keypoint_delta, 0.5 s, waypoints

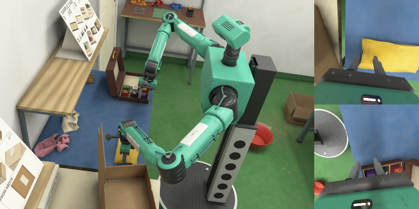R 62 1126 1537, -10 99 -8, -99 -10 6, 41. L -16 1188 1082, 0 100 3, 6 -3 100, 41. Base. Camera 2007, 8 61 79, 99 -13 0

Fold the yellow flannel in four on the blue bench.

R500501501500499501500499501 L501527502499499500500499500 B500500500
